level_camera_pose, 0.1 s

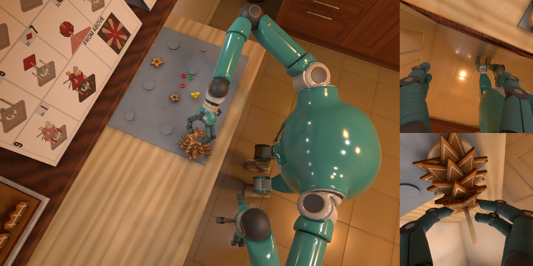R 1 922 277, -34 75 -57, 67 -23 -70, 43, tips 0 -35 136, 12 29 132, -12 21 129. L 140 829 -37, -1 100 -1, 10 1 100, 126, tips 0 75 145, 12 -74 147, -12 -74 147. Base. Camera 1058, 2 95 31, 100 -2 0
R500731319466575443567477430043t500500500i500500500m500500500 L535707241499600499510501600126t500500500i500500500m500500500 B500500500

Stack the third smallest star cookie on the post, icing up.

R501726320466575443567477430060t500495506i500508505m500514507
